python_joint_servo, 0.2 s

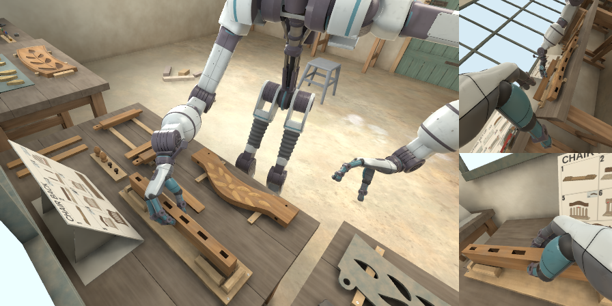R joints 30 18 -18 97 33 -47 44, 733 -64 790, 15 69 -71, 98 -21 0, 27, tips 22 33 153, 34 80 155, 9 81 154. L joints 48 94 -109 115 53 58 -41, 299 411 806, 73 -24 -64, -26 78 -58, 119, tips 21 14 152, 33 -129 154, 9 -130 154. Torso joints 509. Base. Camera 1083 277 1465, -69 -33 -65, -49 87 7
right.servo_j([0.520, 0.307, -0.315, 1.701, 0.580, -0.828, 0.763])
right.gripper.move(0.027)
right.move_thumb(0.022, 0.033, 0.153)
right.move_index(0.034, 0.080, 0.155)
right.move_middle(0.009, 0.081, 0.154)
left.servo_j([0.843, 1.637, -1.894, 2.002, 0.919, 1.020, -0.712])
left.gripper.move(0.119)
left.move_thumb(0.021, 0.014, 0.152)
left.move_index(0.033, -0.129, 0.154)
left.move_middle(0.009, -0.130, 0.154)
torso.move(0.509)
base.move(0.000, 0.000, 0.000)

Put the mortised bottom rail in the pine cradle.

right.servo_j([0.517, 0.306, -0.318, 1.689, 0.584, -0.815, 0.755])
right.gripper.move(0.012)
right.move_thumb(0.028, 0.072, 0.138)
right.move_index(0.031, 0.059, 0.148)
right.move_middle(0.008, 0.063, 0.146)
left.servo_j([0.843, 1.637, -1.895, 2.001, 0.919, 1.022, -0.713])
left.move_thumb(0.021, 0.013, 0.152)
left.move_index(0.032, -0.130, 0.154)
left.move_middle(0.008, -0.130, 0.154)
